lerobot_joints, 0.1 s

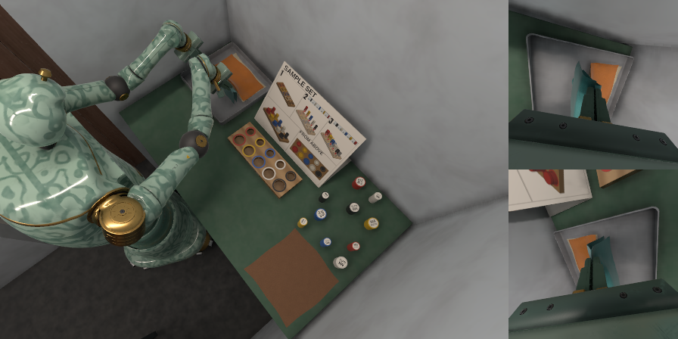R joints 73 -11 -59 46 56 -98 -3, 645 30 145, 44 -7 -89, -88 13 -45, 2. L joints 53 7 -12 72 48 -109 127, 667 224 146, 45 -4 -89, 88 -12 46, 2. Torso joints 344. Base. Camera 212 -571 1164, 23 25 -94, 71 -71 -1
{"right_j1.pos": 73.3, "right_j2.pos": -11.4, "right_j3.pos": -59.3, "right_j4.pos": 45.6, "right_j5.pos": 56.5, "right_j6.pos": -98.2, "right_j7.pos": -3.1, "right_grip.pos": 2, "left_j1.pos": 52.7, "left_j2.pos": 7.2, "left_j3.pos": -12.2, "left_j4.pos": 72.4, "left_j5.pos": 48.0, "left_j6.pos": -108.6, "left_j7.pos": 127.0, "left_grip.pos": 1, "t1.pos": 343.6, "forward.pos": 0.0, "left.pos": 0.0, "turn_left.pos": 0.0}

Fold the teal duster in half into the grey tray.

{"right_j1.pos": 73.9, "right_j2.pos": -11.1, "right_j3.pos": -58.7, "right_j4.pos": 46.5, "right_j5.pos": 56.9, "right_j6.pos": -99.3, "right_j7.pos": -2.9, "right_grip.pos": 5, "left_j1.pos": 53.9, "left_j2.pos": 6.9, "left_j3.pos": -11.6, "left_j4.pos": 72.1, "left_j5.pos": 48.6, "left_j6.pos": -110.1, "left_j7.pos": 127.2, "left_grip.pos": 0, "t1.pos": 343.6, "forward.pos": 0.0, "left.pos": 0.0, "turn_left.pos": 0.0}
